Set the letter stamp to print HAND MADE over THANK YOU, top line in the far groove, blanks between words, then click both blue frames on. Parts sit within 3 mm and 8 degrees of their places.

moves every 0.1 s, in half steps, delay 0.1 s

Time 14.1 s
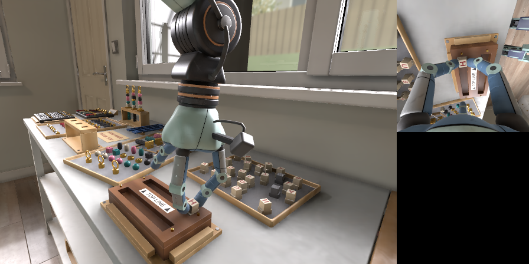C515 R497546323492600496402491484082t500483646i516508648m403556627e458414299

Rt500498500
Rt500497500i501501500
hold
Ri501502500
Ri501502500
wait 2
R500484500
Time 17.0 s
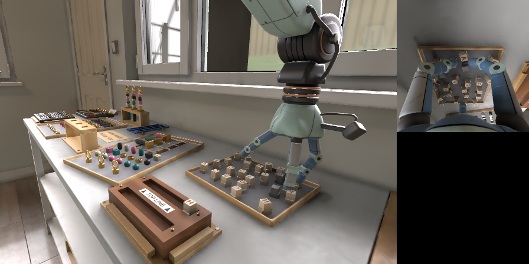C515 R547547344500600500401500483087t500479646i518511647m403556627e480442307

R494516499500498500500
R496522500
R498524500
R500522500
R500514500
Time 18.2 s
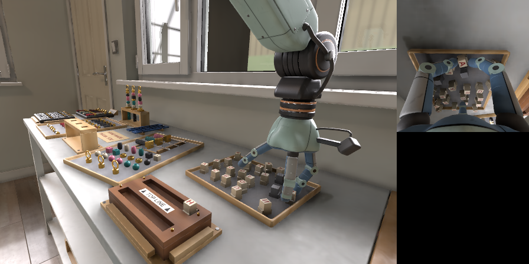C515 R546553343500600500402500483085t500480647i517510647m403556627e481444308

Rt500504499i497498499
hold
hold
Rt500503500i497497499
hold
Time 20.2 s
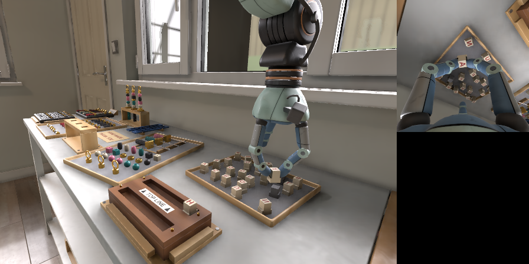C515 R536540341499600496424502565080t500484647i514508647m403556627e473431306

R455492483494574497500
R451492483496576498500
R450492481496576498500
R450494481494576497500
R450496481494574495500
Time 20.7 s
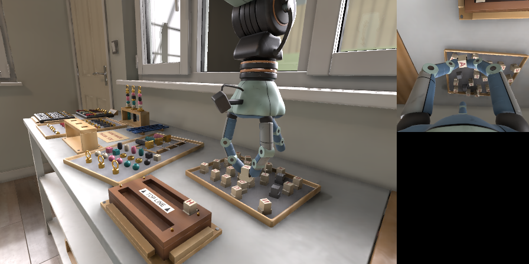C515 R523537336498600493485507599080t500484647i514508647m403556627e466422304

R450498481494574495500
R450498481494576495500
R452498481494576495500
R454500481494574495500
R457502484495574493500
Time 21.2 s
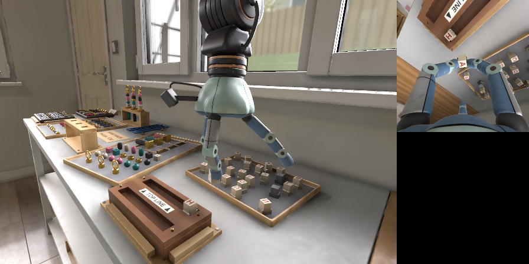C515 R510536330497599489554511584080t500484647i514508647m403556627e458415301

R459502484493574493500
R465502486493570493500
R471504489495562493500
R475506491496552496500
R481506494496540496500
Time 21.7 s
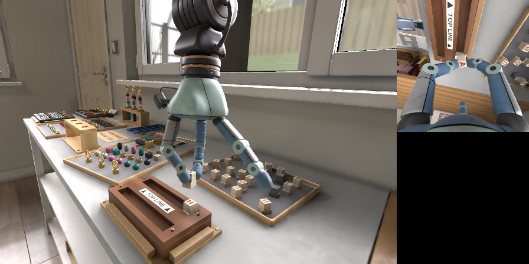C515 R499537326496599486594508532080t500484647i514508647m403556627e454411300

R486506497498528498500
R492506497498518498500
R496506498
R498502500500502500500
R500500500
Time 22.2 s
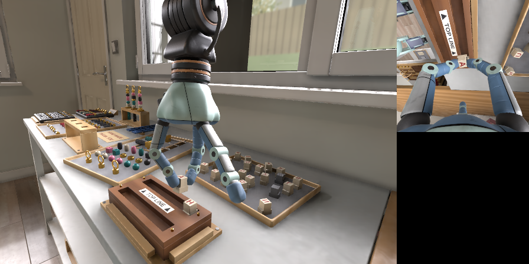C515 R496539325496599485599506509080t500484647i514508647m403556627e453411300

hold
hold
R502510500496500500500
R504520500492500499500
R504520500
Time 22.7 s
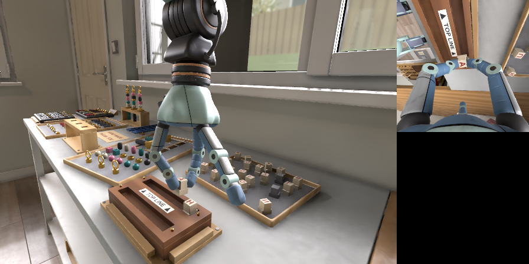C515 R496540325496598483599506509080t500484647i514508647m403556627e454412301

R502516500
R500510498
R500506500
R502504502
R504504502
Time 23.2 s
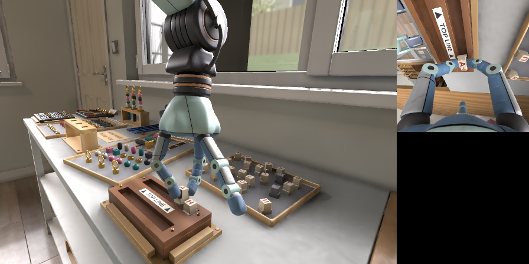C515 R497543325496598481599506509080t500484647i514508647m403556627e456414303

R504504502
R502504500
R498506496507500493500
R497508492513500487500
R499506486517500488500
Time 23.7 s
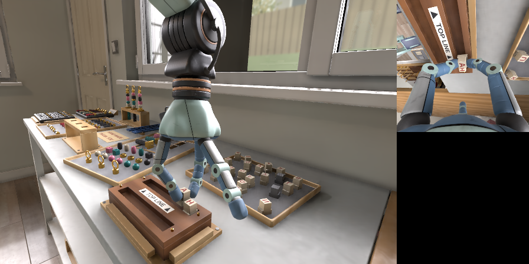C515 R497545324500599486600501509080t500484647i514508647m403556627e455413302

R504508484517500492500t500501500i499500500
R505508488514500499500t500502500
R505508494512500505500t500503500
hold
R502502500502500502500t500503499
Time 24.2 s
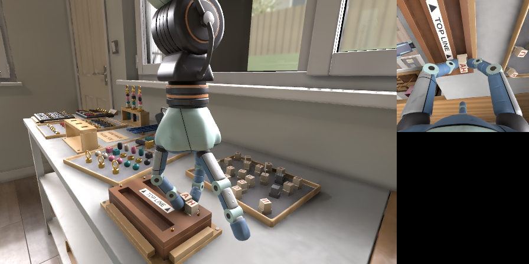C515 R498546322501600498600499509081t500484647i514509647m403556627e455412298

hold
hold
hold
R500494502
R500486502
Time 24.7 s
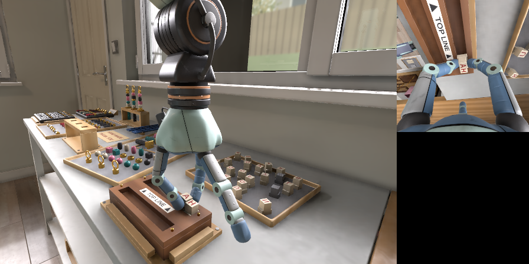C515 R498546322501600498600499509080t500484647i515509647m403556627e456412298

R500482500
R500484500498500500500
R498488504488498497500t500500499
R495490508479496492500t500499499i499499499
R493490509475496489500
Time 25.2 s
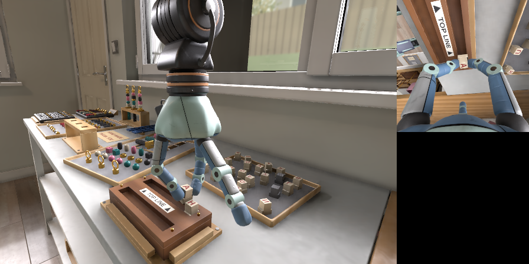C515 R498542323503600492599498510081t500484647i514510647m403556627e453410298

R493490509473498489500i499500500
R493490509473496489500t500501500
R495490510475496489500t500503500
R497494506485498492500
Rt500503500
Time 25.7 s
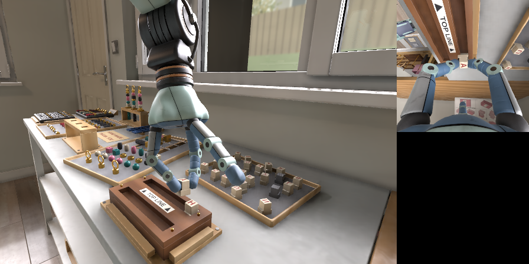C515 R497539325514594470598490515081t500484647i514510648m403556627e450412304

hold
R500500500t500501500
Rt500499500
Ri499500500
Rt500498500
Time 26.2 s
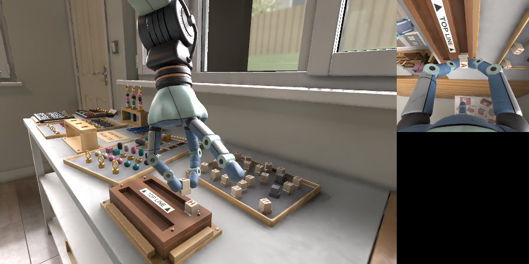C515 R496539325514594469598490515081t500485647i514511648m403556627e450412305

Rt500499499
Rt500500499
hold
Rt500501500
hold
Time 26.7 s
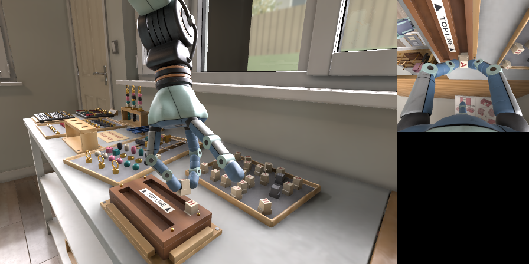C515 R496539325514594469598490515081t500484646i513511648m403556627e450412305

R500506498503492506500
R500516496509482515500
R502520496509482513500
R502518498
R500512500
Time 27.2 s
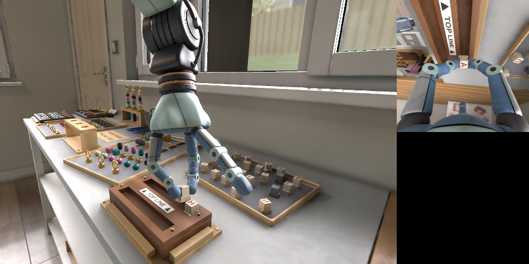C515 R497543324510596475597497525081t500484647i513511648m403556627e452413304

R500508500
R502504502
R504502504
R504504502
hold
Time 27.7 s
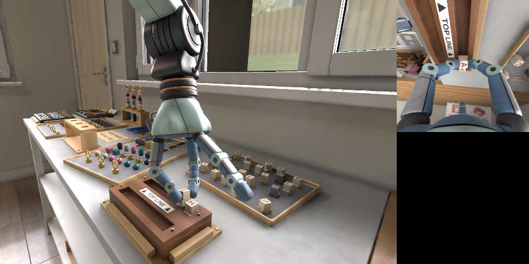C515 R497544325510596475597497525081t500484647i513511648m403556627e453414305

R500506496504500496500t500501501
R497508494511500489500t500502501
R499506490515500487500t500502500
R503500486519500490500t500502499
R505500488519500496500t500501499
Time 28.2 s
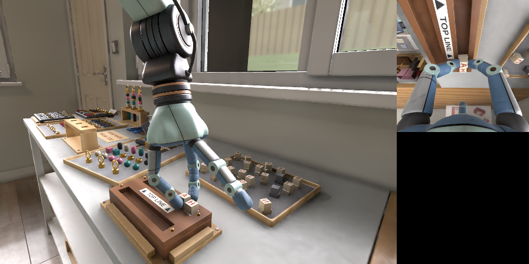C515 R497546323516597483596488524080t500485647i513511648m403556627e452412303

R505500492514500503500t500499499
R502500498507500507500
Rt500499499
hold
hold
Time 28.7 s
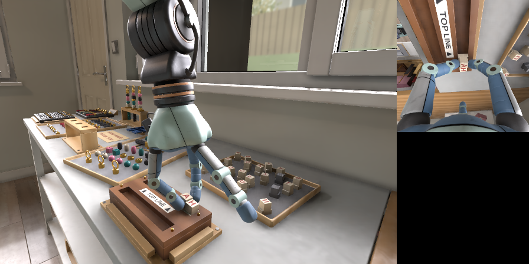C515 R498546322514599492597488523081t500484646i513511648m403556627e452410300

Rt500501501
Rt500499501i503499500
Rt500497500
Rt500498500i503499500
Rt500498500i502500500
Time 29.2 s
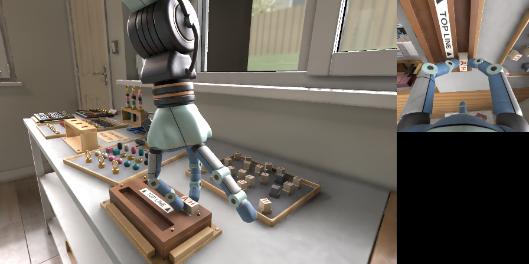C515 R498546322514599492597488523083t500482647i516510648m403556627e452410300

Rt500497500i502500500
Ri502501500
hold
Ri502501500
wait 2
R500486500i500500499
R504472500500502500500
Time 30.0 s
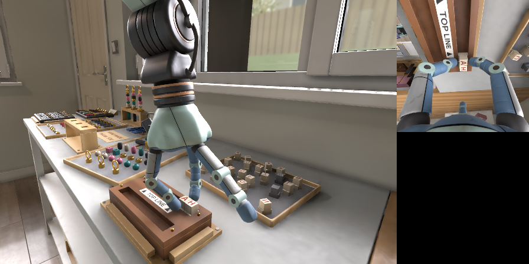C515 R498546322514599492597488523088t500479647i519511648m403556627e451410299

R520468504504510502500
R537472508506520505500i499500500
R561482512507526507500
R581490518507528507500
R591500519507528507500
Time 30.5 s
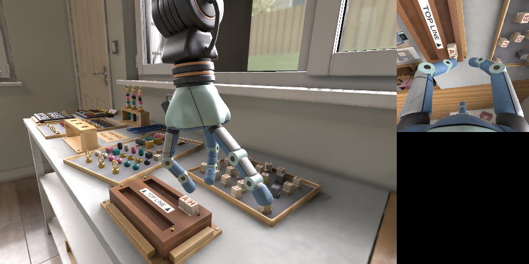C515 R506539324510599494599490510087t500479647i518511647m403556627e453410297

R591510519507528507500
R581516518507526507500
R565520515505524507500
R545522511504520504500
R531522507504514502500
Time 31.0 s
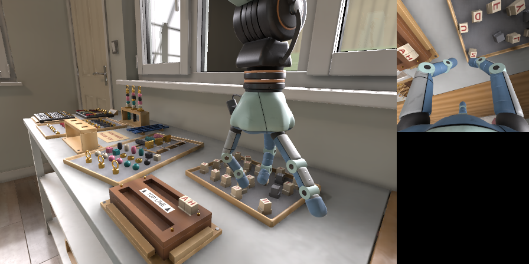C515 R528542329502600498599498484087t500479647i518511647m403556627e468422300

R518520504502508502500
R510518503502504500500
R504512500
hold
R498500500
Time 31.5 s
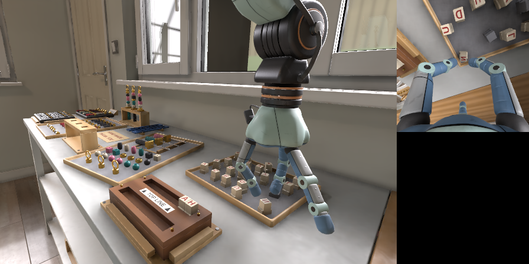C515 R533547330500600500597500476087t500479647i518511647m403556627e473428301

hold
hold
hold
R502508498
R504518498
R502524498
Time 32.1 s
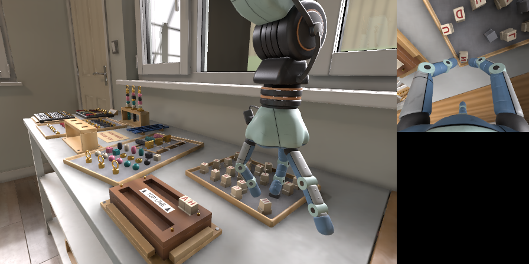C515 R533547330500600500597500476087t500479647i518511647m403556627e473428302

R500524498
R500518500
R500512500
hold
hold
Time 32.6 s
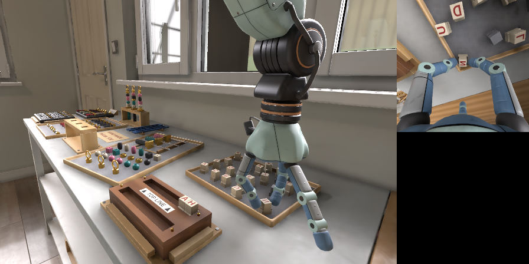C515 R533552330500600500597500476087t500479647i518511647m403556627e475431302

hold
Rt500502500i498499500
hold
Ri498498500
Rt500502501i498498500
Rt500502501i498498500
Rt500503500i497498500
Rt500503499
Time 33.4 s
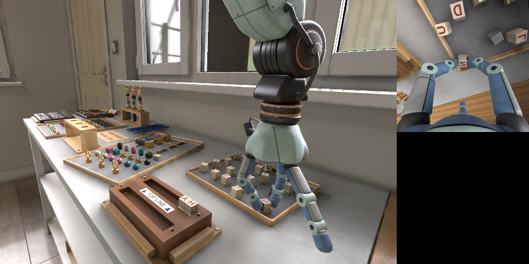C515 R533553330500600500597500476082t500482647i515509647m403556627e475431302

Ri498499499
Rt500504499
Rt500505499
Ri498498499
Ri498497499
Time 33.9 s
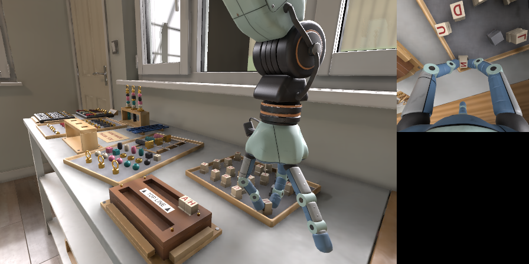C515 R533553330500600500597500476080t500485647i514509647m403556627e475431302

R500498500t500501499i497495498
R500484500t500500499i498495498
R498466500498498500500
R486450499496492502500
R468444499494484503500
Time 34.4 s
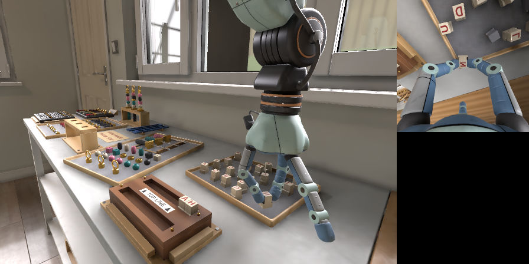C515 R532548330500600499597500478080t500484647i514508647m403556627e474429302

R442448498492476503500
R418460496489470505500
R406474494489470507500
R402484494489472507500
R408494495491474507500
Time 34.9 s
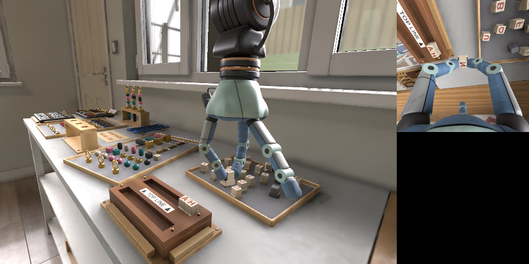C515 R513537328497600491600503502080t500484647i514508647m403556627e461417301

R422502496491476507500
R440506498493478507500
R460508500495482508500
R476510500495488506500
R486512499
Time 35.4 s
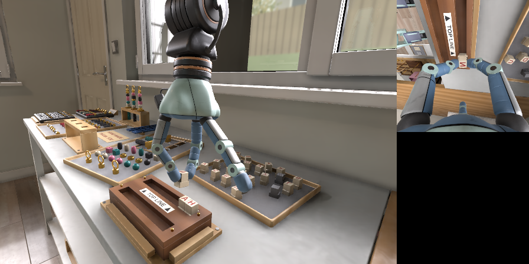C515 R496538327495599484597509522080t500484647i514508647m403556627e453412301

R494508499498498502500
hold
R500500500
hold
hold
R500512498500504498500
